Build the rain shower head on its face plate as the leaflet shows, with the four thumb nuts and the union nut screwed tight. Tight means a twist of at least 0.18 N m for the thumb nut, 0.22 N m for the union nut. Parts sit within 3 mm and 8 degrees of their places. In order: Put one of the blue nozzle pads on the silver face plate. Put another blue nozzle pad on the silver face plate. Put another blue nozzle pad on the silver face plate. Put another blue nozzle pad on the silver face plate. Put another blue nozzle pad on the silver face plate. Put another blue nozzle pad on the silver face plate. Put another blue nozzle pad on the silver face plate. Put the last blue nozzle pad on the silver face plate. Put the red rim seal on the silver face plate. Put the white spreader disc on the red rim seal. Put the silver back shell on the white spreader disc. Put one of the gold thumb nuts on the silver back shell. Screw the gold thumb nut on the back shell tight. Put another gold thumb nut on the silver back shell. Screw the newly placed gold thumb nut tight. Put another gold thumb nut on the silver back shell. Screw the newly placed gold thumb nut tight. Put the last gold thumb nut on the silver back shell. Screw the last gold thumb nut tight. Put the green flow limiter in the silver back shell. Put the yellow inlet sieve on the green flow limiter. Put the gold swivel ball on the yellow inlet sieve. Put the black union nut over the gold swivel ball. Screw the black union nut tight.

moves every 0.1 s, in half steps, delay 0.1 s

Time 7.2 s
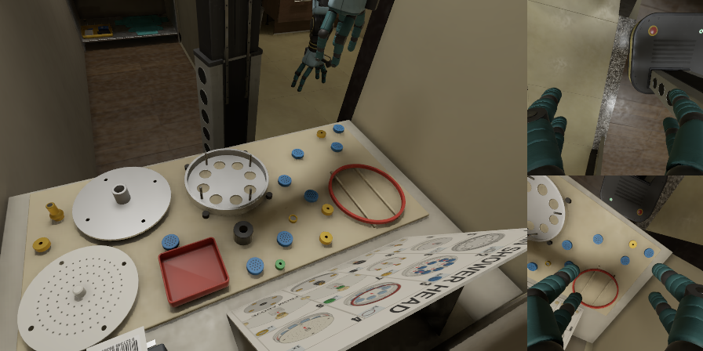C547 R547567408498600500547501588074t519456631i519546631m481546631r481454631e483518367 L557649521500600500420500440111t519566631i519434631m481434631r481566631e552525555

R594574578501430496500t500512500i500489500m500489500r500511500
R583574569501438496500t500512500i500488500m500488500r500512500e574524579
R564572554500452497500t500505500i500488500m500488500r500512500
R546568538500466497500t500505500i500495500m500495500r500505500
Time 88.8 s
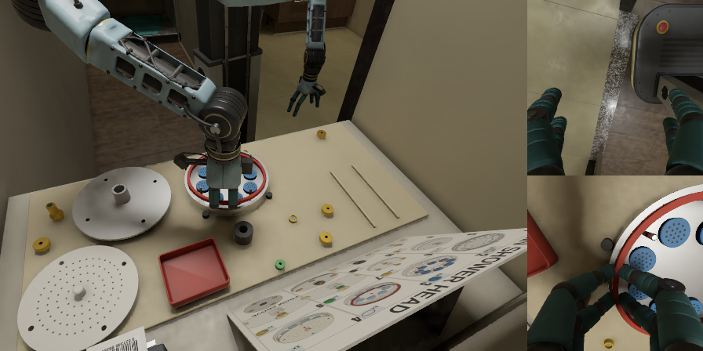C547 R489625345499600498497502600000t519494630i519510630m481510630r481494630e425535366 L557678521500600500420500440111t519566631i519434631m481434631r481566631e552555555

Rt500497500i500503500m500503500r500497500
Rt500495500i500505500m500505500r500495500
Rt500489500i500509500m500509500r500489500
Ri500506500m500506500
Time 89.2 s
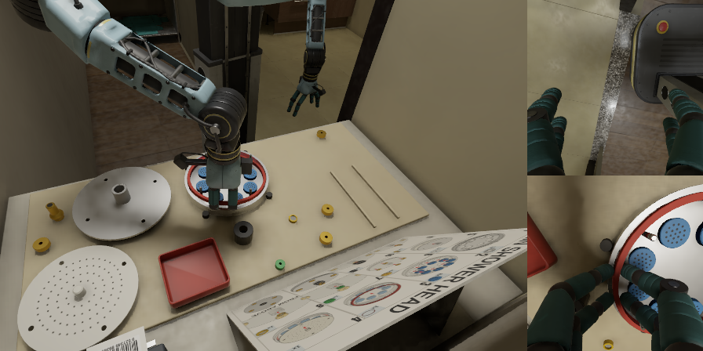C547 R489626345499600498497502600007t519490630i519513631m481514631r481491630e425535366 L557678521500600500420500440111t519566631i519434631m481434631r481566631e552555555

Rt500494500i500502500m500502500
hold
hold
hold
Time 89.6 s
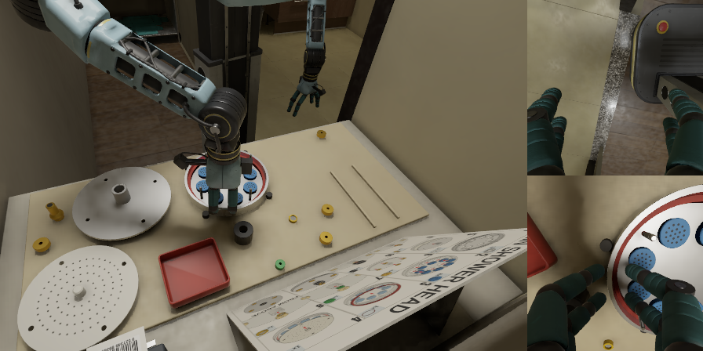C547 R489625345499600498497502600021t519481631i519518631m481518631r481481631e425535366 L557678521500600500420500440111t519566631i519434631m481434631r481566631e552555555

hold
R500500503
R503500503
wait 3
R479476487501516499500t500495500i500506500m500506500r500495500
